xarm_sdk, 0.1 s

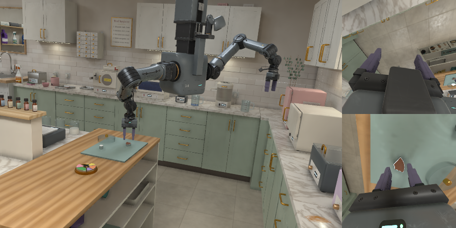R -69 -406 942, 0 0 -100, -60 -80 0, 43. L 400 472 1279, 0 0 -100, 0 -100 0, 94. Base. Camera 1268 -1430 1506, -67 70 -23, 71 70 8
right.set_servo_cartesian([-69.5, -405.9, 941.8, 179.8, -0.1, -36.9])
right.set_gripper_position(393)
left.set_servo_cartesian([400.0, 472.5, 1278.9, 179.9, 0.0, 0.0])
left.set_gripper_position(850)
base.move(0.0, 0.0, 0.0)

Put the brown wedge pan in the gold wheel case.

right.set_servo_cartesian([-70.3, -404.6, 938.1, 179.9, 0.1, -36.9])
left.set_servo_cartesian([400.4, 472.6, 1279.5, 180.0, 0.0, 0.0])
base.move(0.0, -0.1, 0.0)
